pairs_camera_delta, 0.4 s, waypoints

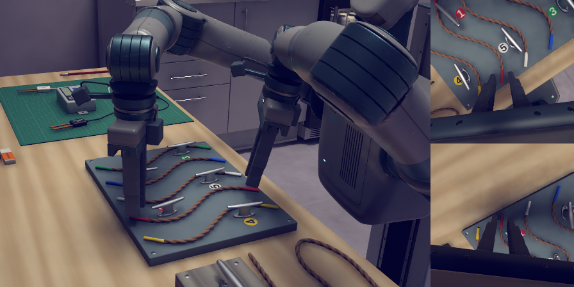R -137 104 993, -5 91 41, 17 -40 90, 22. L 72 62 1109, -26 88 40, 1 -41 91, 28. Camera 553, 5 -91 -41

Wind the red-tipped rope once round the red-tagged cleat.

R: position x=-1 y=+18 z=+8 rotation rx=-0.1 ry=+0.0 rz=+0.0 | L: position x=-2 y=+17 z=+8 rotation rx=+0.0 ry=-0.1 rz=+0.1
